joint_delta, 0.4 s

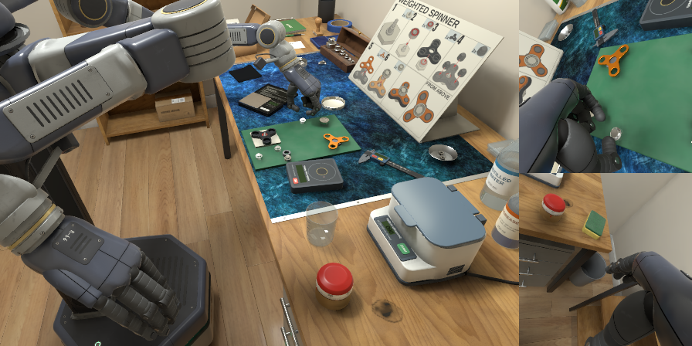R joints 11 100 89 124 -65 -100 -112, 267 -470 187, 0 0 -100, 94 -34 0, 96, tips 15 -12 123, 21 106 124, 4 106 125, -13 107 122, -28 104 102. L joints 41 59 -72 71 65 -59 -18, 606 171 36, 0 0 -100, -78 63 0, 11, tips 17 -28 106, 17 -65 108, 6 -44 74, -10 -40 66, -21 -39 60. Torso joints 502. Base. Camera 429 -732 594, 3 76 -65, 100 -9 -5

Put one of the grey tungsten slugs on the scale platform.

L495485498482495517485496t500498499i500503499m500500499r500500499l500500499 B500500500
